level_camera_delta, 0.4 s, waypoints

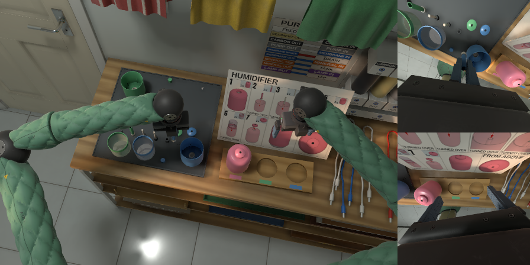R 308 1116 478, 0 100 0, 100 0 8, 104. L -85 1146 489, 0 100 0, 100 0 7, 11. Base. Camera 1330, 0 92 39, 100 0 0

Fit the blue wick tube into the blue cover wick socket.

R500500500 L562502479500500500489 B500500500
